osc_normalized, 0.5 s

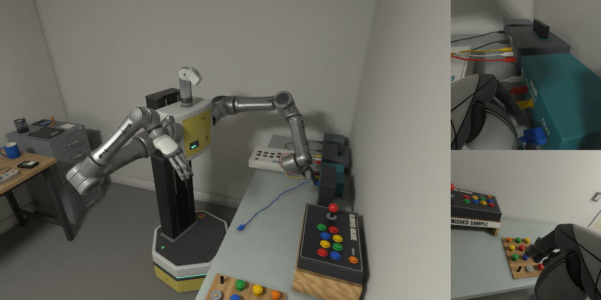R 381 -382 333, 18 18 -97, 94 -33 11, 104, tips 9 -10 133, 25 112 135, 7 113 135, -11 113 131. L 702 262 44, 56 18 -81, 35 -94 3, 15, tips 16 -29 121, 18 -73 123, 7 -48 71, -11 -45 63. Base. Camera 1080 -1024 904, -53 71 -47, 80 60 -1

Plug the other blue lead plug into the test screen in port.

[-0.002, 0.000, 0.001, 0.000, 0.000, 0.000, -1.00, 0.000, 0.000, 0.000, 0.000, 0.000, 0.000, 0.000, 0.000, 0.000, 0.000, 0.000, 0.000, -0.121, -0.241, 0.182, 0.001, -0.001, -0.289, 0.69, -0.003, -0.003, 0.006, -0.002, 0.008, 0.000, 0.000, -0.004, 0.036, 0.000, 0.007, 0.019, -0.002, -0.001, 0.000]
